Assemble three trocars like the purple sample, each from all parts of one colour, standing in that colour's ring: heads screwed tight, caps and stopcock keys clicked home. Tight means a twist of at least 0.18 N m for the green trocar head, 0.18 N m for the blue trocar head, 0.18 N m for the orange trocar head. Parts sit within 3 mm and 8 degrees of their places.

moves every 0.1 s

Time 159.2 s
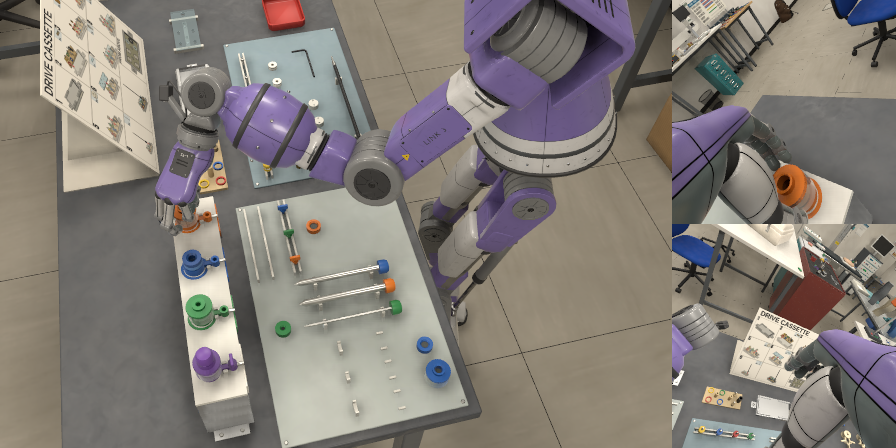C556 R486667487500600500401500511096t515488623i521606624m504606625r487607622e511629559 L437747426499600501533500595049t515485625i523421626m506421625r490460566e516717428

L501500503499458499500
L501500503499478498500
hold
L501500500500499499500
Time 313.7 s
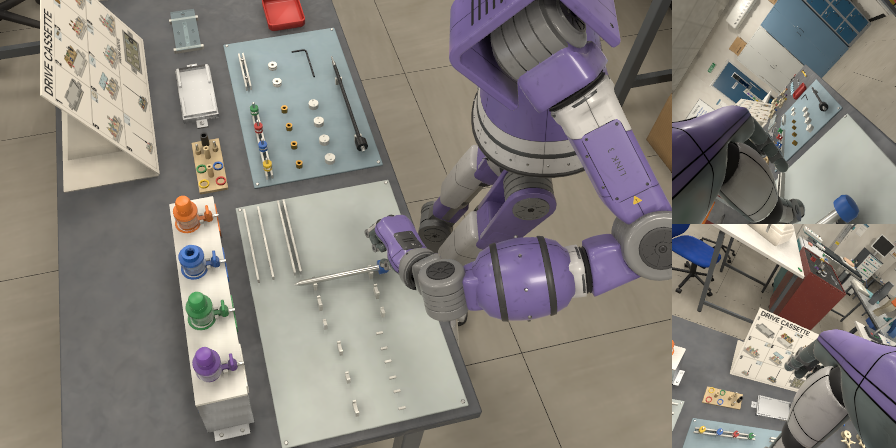C556 R486667487500600500401500511096t515488623i521606624m504606625r487607622e511630559 L524762416461587530522541411020t515477624i515429625m507456574r490460566e611703386

L514540504500497508500
L500528504
L497513502
L500504501
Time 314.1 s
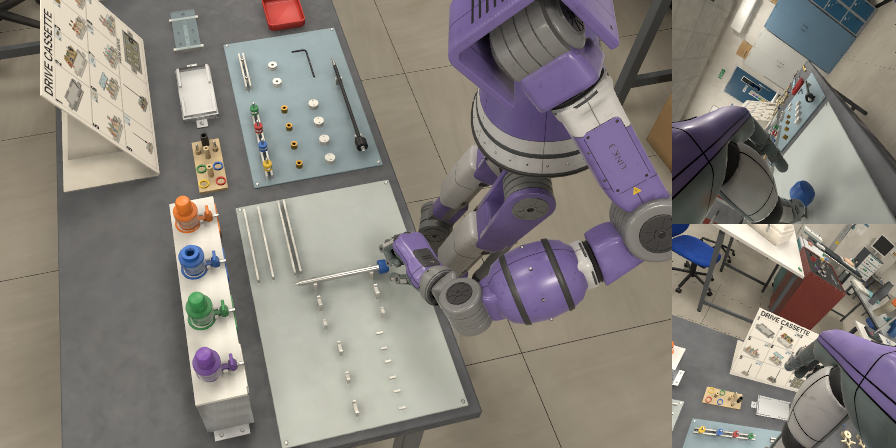C556 R486667487500600500401500511096t515488623i521606624m504606625r487607622e511630559 L527774417454584530521543412020t515477624i515429625m507456574r490460566e613708395

hold
L500500500
hold
hold
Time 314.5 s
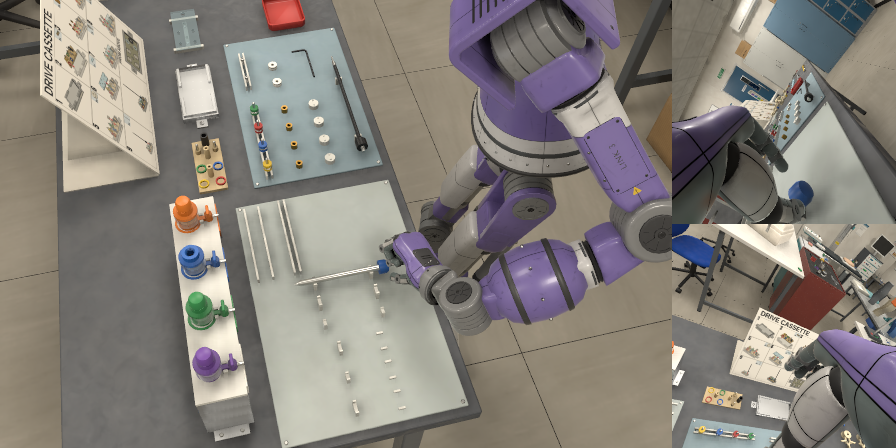C556 R486667487500600500401500511096t515488623i521606624m504606625r487607622e511630559 L527774417454584529521542412020t515477624i515429625m507456574r490460566e613708394

hold
L497506502
L493512504
L491516505
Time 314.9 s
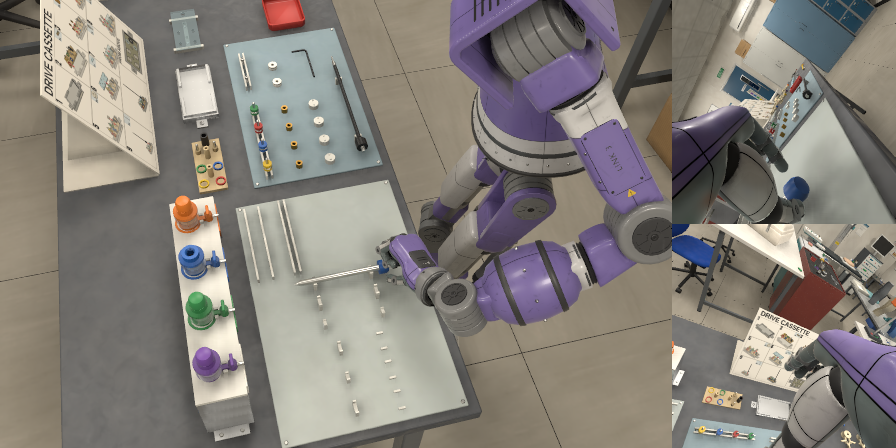C556 R486667487500600500401500511096t515488623i521606624m504606625r487607622e511630559 L525777418454584529521542412020t515477624i515429625m507456574r490460566e611710395

L492514505
L495509503
hold
hold
hold
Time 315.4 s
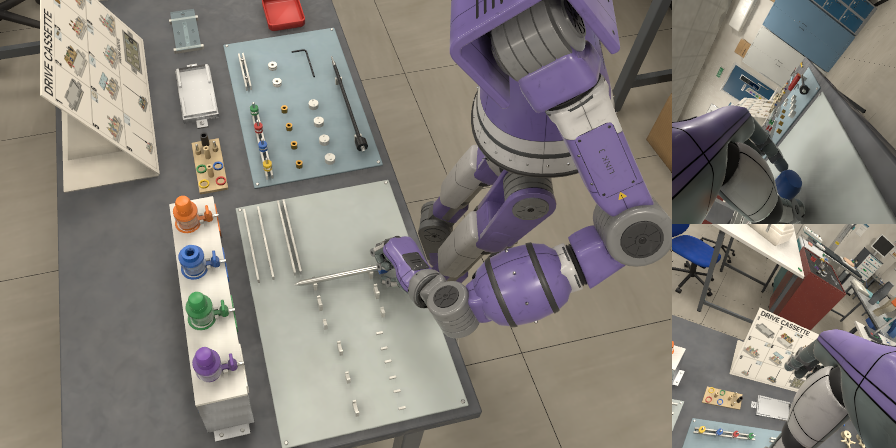C556 R486667487500600500401500511096t515488623i521606624m504606625r487607622e511630559 L523780419454584529521542412020t515477624i515429625m507456574r490460566e609713396

hold
Lt500495500i500505500
hold
Lt500495500i500505500
Lt500496500i500505500
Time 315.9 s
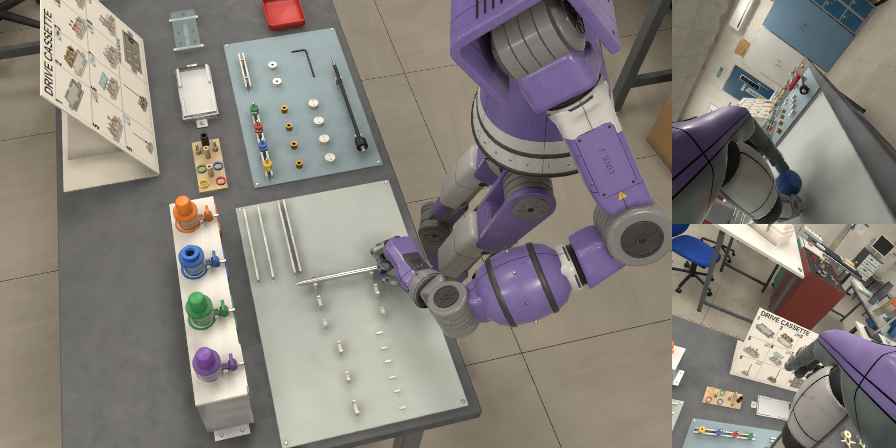C556 R486667487500600500401500511096t515488623i521606624m504606625r487607622e511630559 L523780419454584529521542412013t515473624i515433626m507456574r490460566e609713396

Lt499500500i500501500
Lt500493498i501507498m500500499r500500499
Lt501485495i502514495m500500497r500500497
Lt502480493i503519493
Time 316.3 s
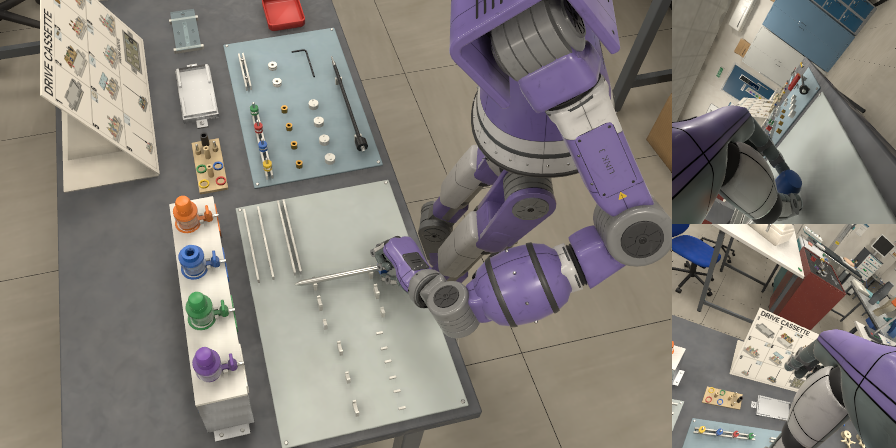C556 R486667487500600500401500511096t515488623i521606624m504606625r487607622e511630559 L523780419454584529521542412010t515471624i516436625m507456572r490460564e609713396

L500495500t502481494m500500497r500500497
L500485500m500500497r500500497
L500471500t501481494i502518494m500500497
L499457500m500500497r500500497e514479487
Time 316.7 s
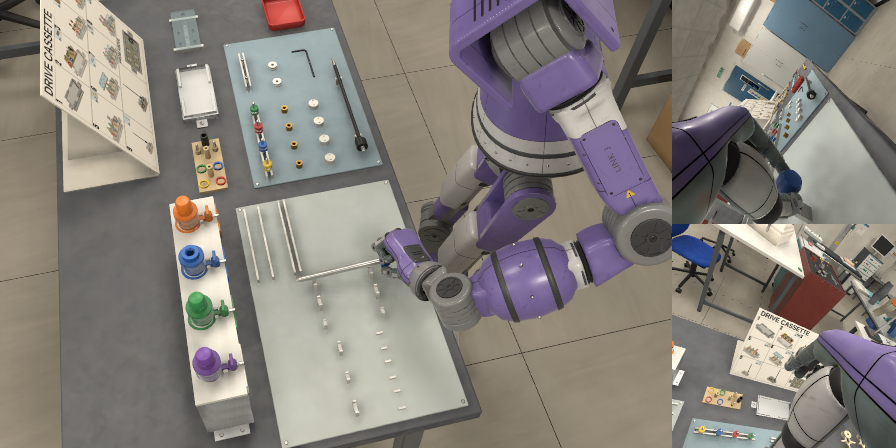C556 R486667487500600500401500511096t515488623i521606624m504606625r487607622e511630559 L523772419455584529521542412010t516471624i516436625m507456568r490460561e611710394

L495446498e511477483
L489441497m500500497r500499497e505479481
L479441495501499498500e493481473
L467446493501499494500m500500497r500499498
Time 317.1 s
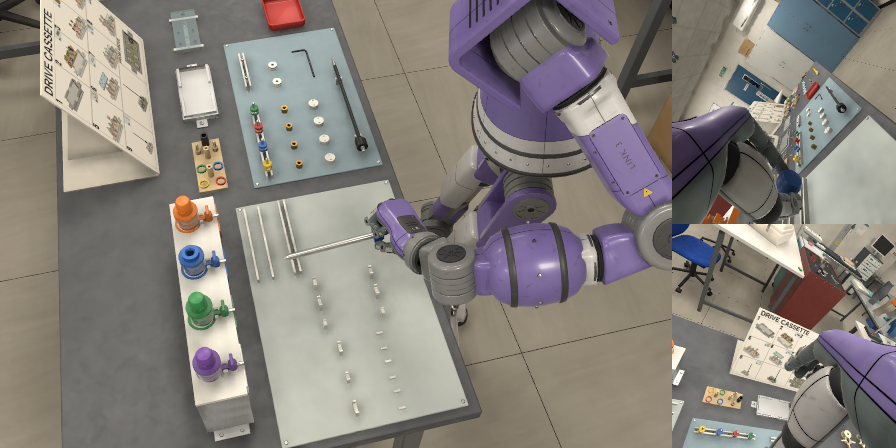C556 R486667487500600500401500511096t515488623i521606624m504606625r487607622e511630559 L518749418456585529523542412010t516471624i515436625m507456565r490459558e613701386

L458449491500496486500
L453453491498491477500
L451453491498482473500m500499499r500499499
L451454491499472476500
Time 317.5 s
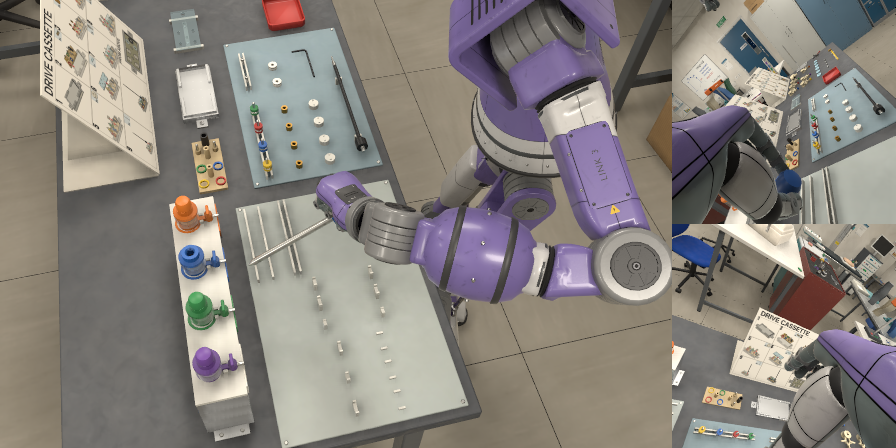C556 R486667487500600500401500511096t515488623i521606624m504606625r487607622e511630559 L499730413481596522549528417010t516471624i515436625m507455563r490458556e591690364

L456458492503465482500
L461461491508460488500
L468467491512459493500
L471471490516458497500
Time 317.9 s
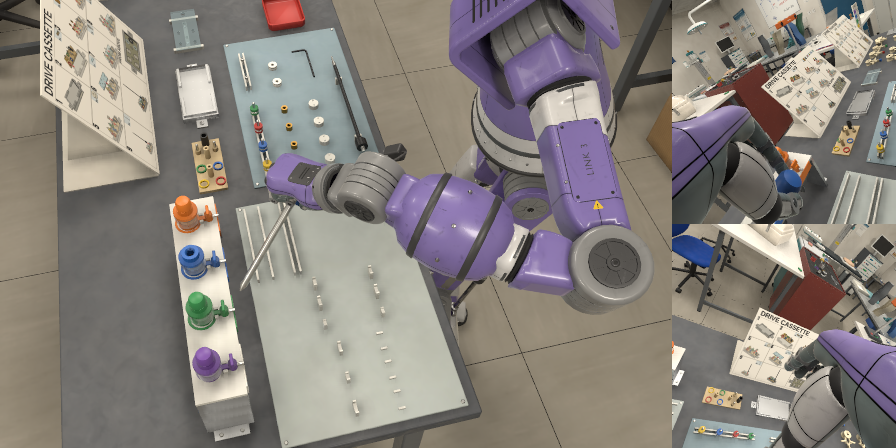C556 R486667487500600500401500511096t515488623i521606624m504606625r487607622e511630559 L486716410486596523585523452011t516471624i515436625m507455563r490457556e580682358

L474475491519460499500
L476479491523461500500
L477482492525462501500
L477484493527463503500
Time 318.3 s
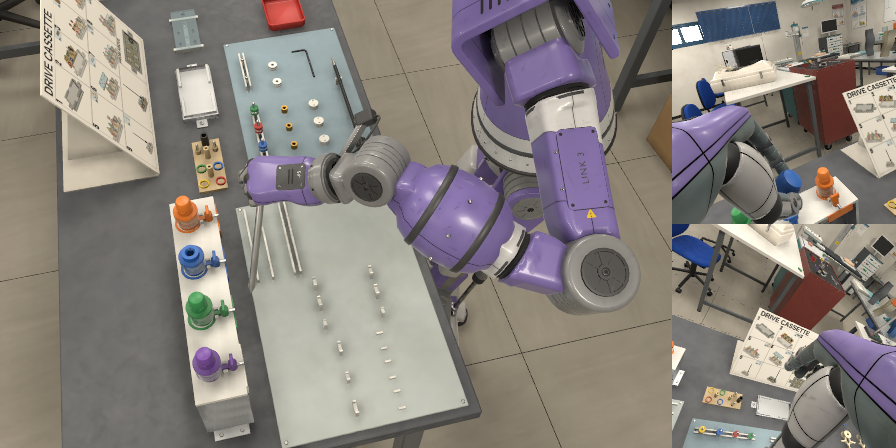C556 R486667487500600500401500511096t515488623i521606624m504606625r487607622e511630559 L473705407467585541594528519011t516471624i515436625m507455563r490457556e579690361

L476487493528465504500
L475491494529467505500
L472494494531468506500
L470498495532469508500
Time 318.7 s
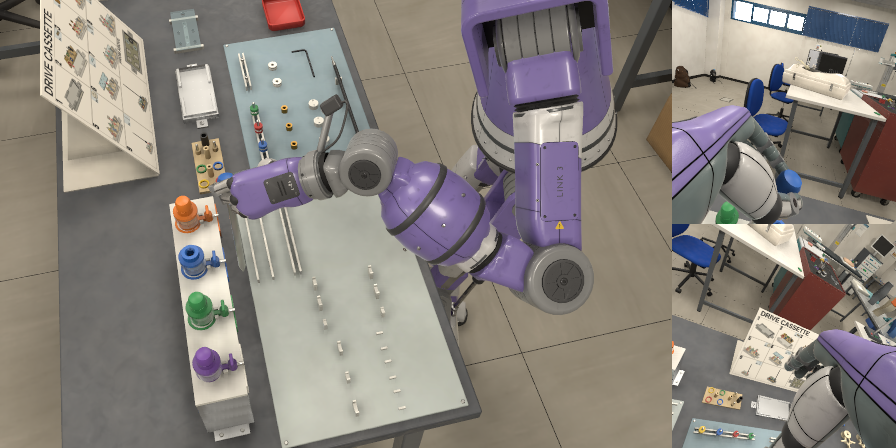C556 R486667487500600500401500511096t515488623i521606624m504606625r487607622e511630559 L463701405443565550576518563011t515471624i515436625m507455563r490457556e573709372

L467501496528474508500
L463503497522480508500
L464504497514487506500
L472505498507494503500
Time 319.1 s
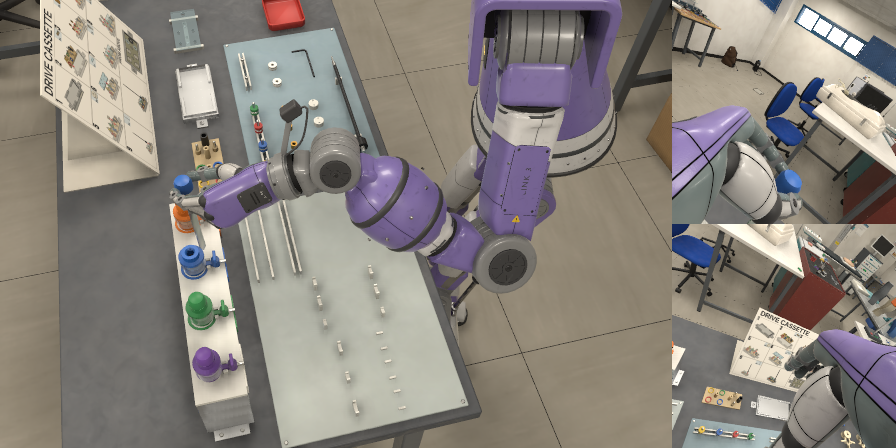C556 R486667487500600500401500511096t515488623i521606624m504606625r487607622e511630559 L447701403422541548552500585011t515471624i515436625m507455563r490457556e561724390

L483505498
L493503499
hold
hold
hold
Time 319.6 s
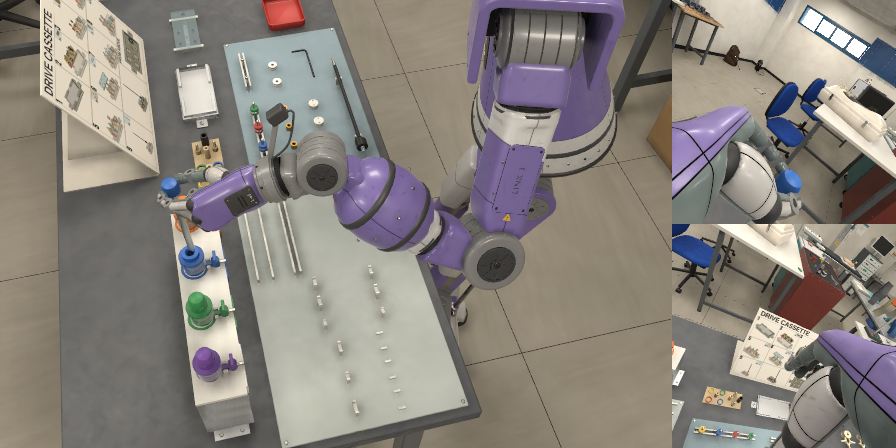C556 R486667487500600500401500511096t515488623i521606624m504606625r487607622e511630559 L444702403422540547552500586011t515471624i515436625m507455563r490457556e557724392

hold
L500503501500500501500e503500499
L499506502501500503500
L499506501
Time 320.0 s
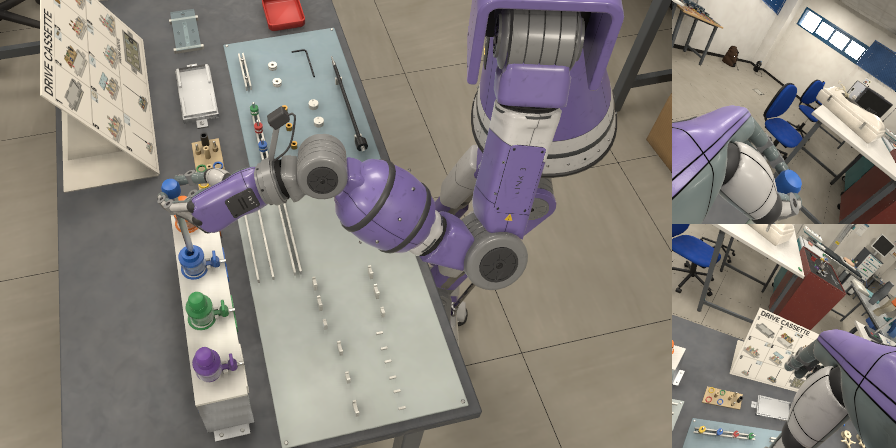C556 R486667487500600500401500511096t515488623i521606624m504606625r487607622e511630559 L444703403421538548552500585011t515471624i515436625m507455563r490457556e558725393

L500502500
hold
hold
hold
L499500500
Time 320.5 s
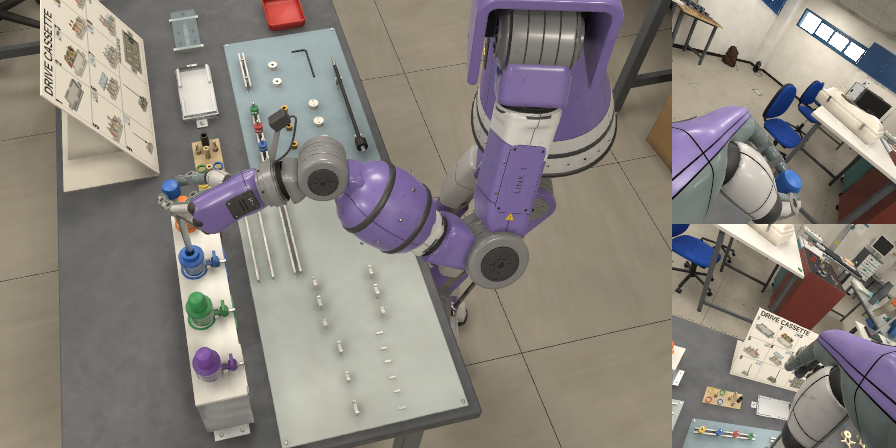C556 R486667487500600500401500511096t515488623i521606624m504606625r487607622e511630559 L444703403421538548552501586011t515471624i515436625m507455563r490457556e559725393

hold
L499503500
L500507500
L500510500
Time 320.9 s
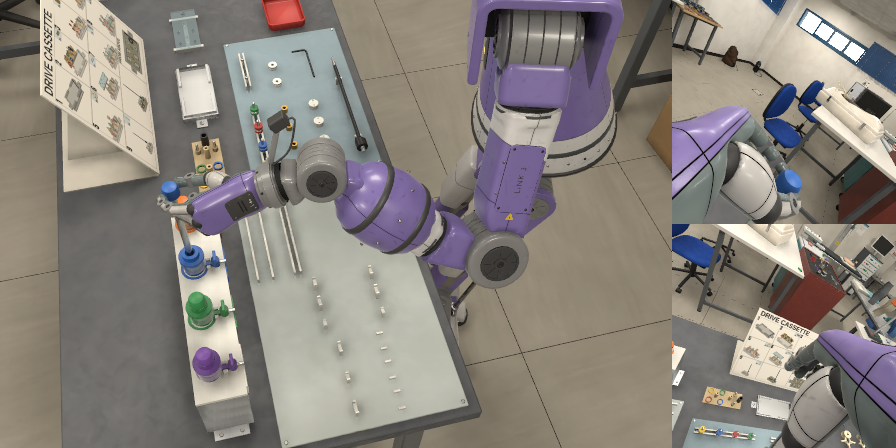C556 R486667487500600500401500511096t515488623i521606624m504606625r487607622e511630559 L443705403421538548552501586011t515471624i515436625m507455563r490457556e559725394

L500509500
L500506500
hold
hold
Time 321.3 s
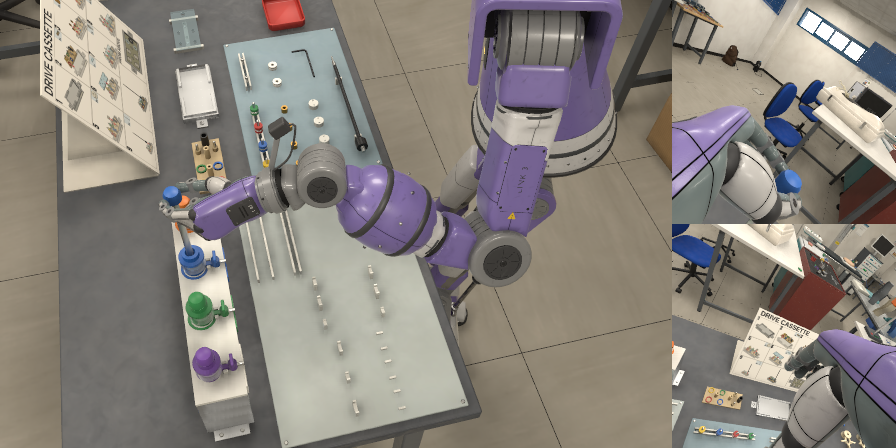C556 R486667487500600500401500511096t515488623i521606624m504606625r487607622e511630559 L443707403421538548552501586011t515471624i515436625m507455563r490457556e560726395

hold
hold
L501514500
L501529500
L501540500
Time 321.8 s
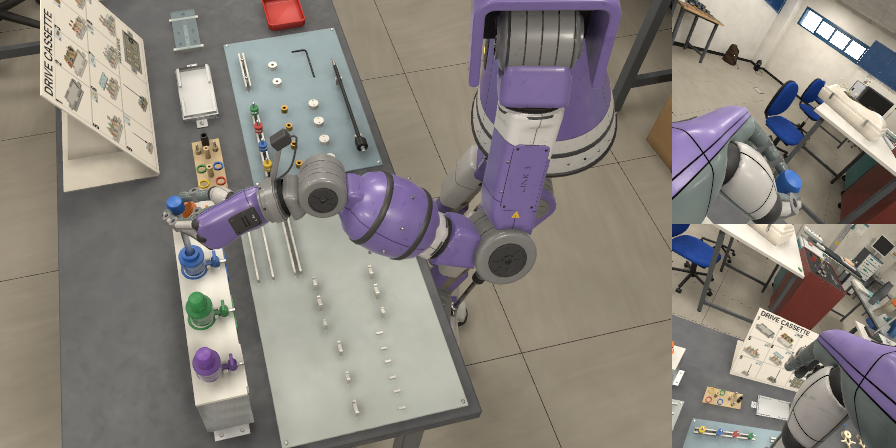C556 R486667487500600500401500511096t515488623i521606624m504606625r487607622e511630559 L444715403421538548552500586011t515471624i515436625m507455563r490457556e563727397

L500542500
L500545501e513505511
L500544500
L501540500
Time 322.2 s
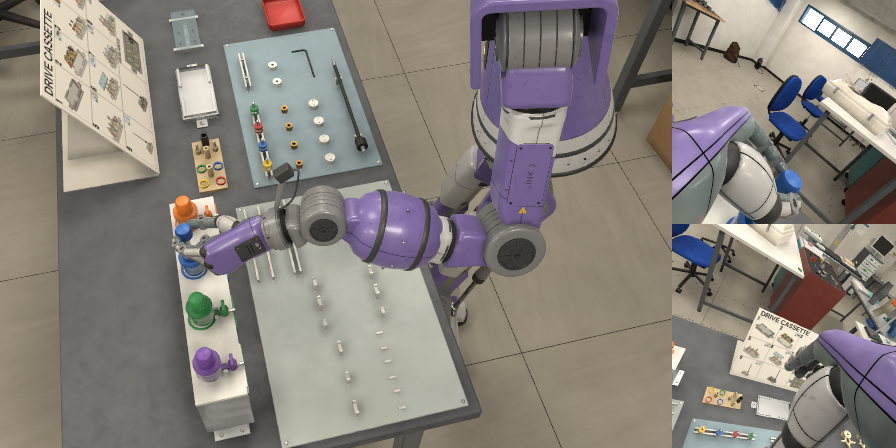C556 R486667487500600500401500511096t515488623i521606624m504606625r487607622e511630559 L443731403421538548552501585011t515471624i515436625m507455563r490457556e568729401

L501534500
L500526501
L500519500
L500510500
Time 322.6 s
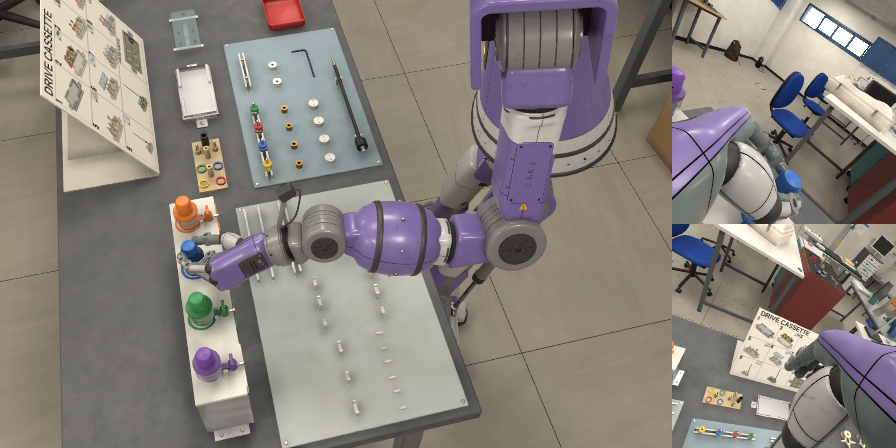C556 R486667487500600500401500511096t515488623i521606624m504606625r487607622e511630559 L444743403421538548552501585011t515471624i515436625m507455563r490457556e569731405

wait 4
Lt500490498i501509498
Lt499500500i500501500
Lt500501500i500499500
Lt500501500i500499500
Lt500502500i500498500
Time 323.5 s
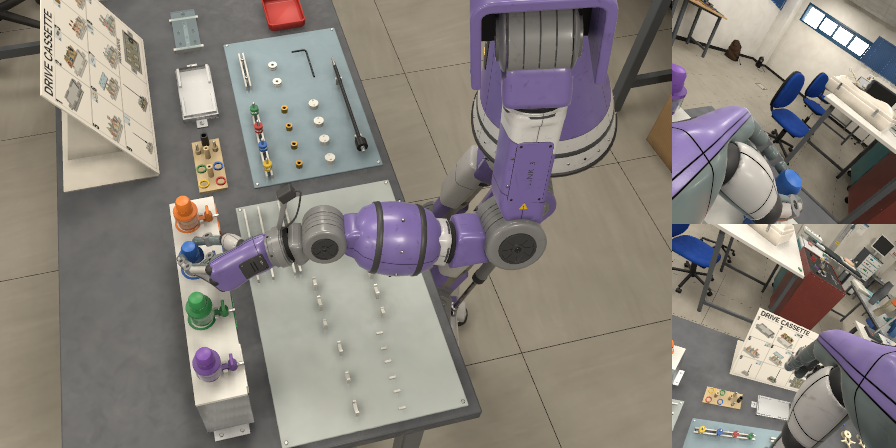C556 R486667487500600500401500511096t515488623i521606624m504606625r487607622e511630559 L444743403421538548552500586014t515473624i515433625m507455563r490457556e569731405

Lt500503500i500498500
Lt500509500i500491500m500501504r500501504
Lt500511500i500489500m500501506r500501505
Lt500509500i500491500m499500506r500501505
Lm499500506r500501505
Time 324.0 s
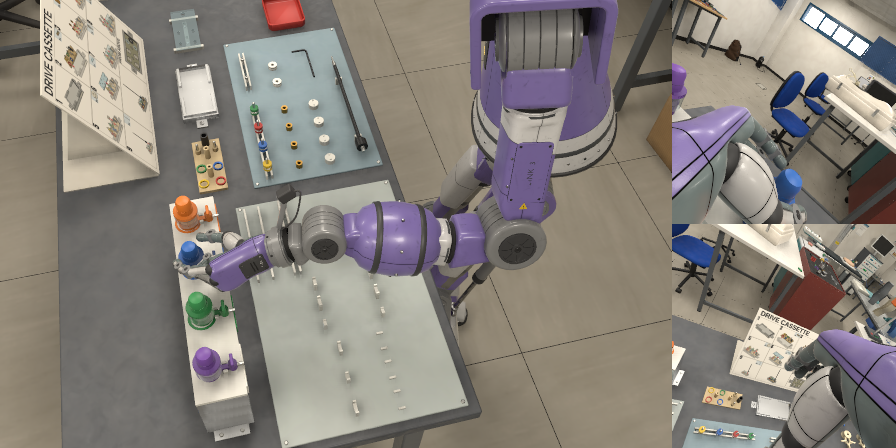C556 R486667487500600500401500511096t515488623i521606624m504606625r487607622e511630559 L444743403421538548552500586030t515484624i515423625m507456568r490459561e569731405

Li500498500m500501505r500501505
Lm500501504
hold
hold
